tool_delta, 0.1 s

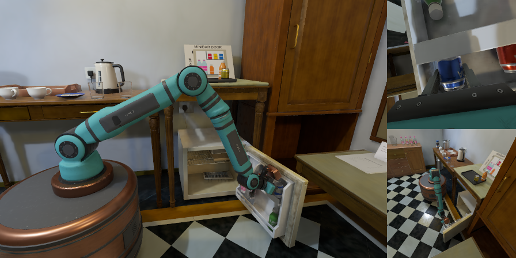R 461 622 877, 85 43 29, -33 0 94, 51. Base. Camera 967, 0 31 95, 100 0 0

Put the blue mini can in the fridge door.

R507500504501504501496 B500500500
